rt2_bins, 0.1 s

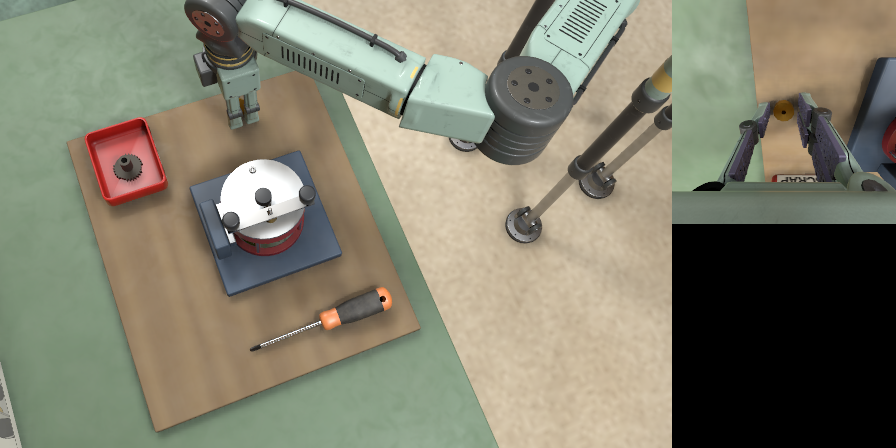R 774 -105 812, 0 0 -100, 11 99 0, 36. Base. Camera 941 377 1752, -21 -25 -95, -88 48 7

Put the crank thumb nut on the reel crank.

0 128 128 128 128 128 127 179 128 128 128
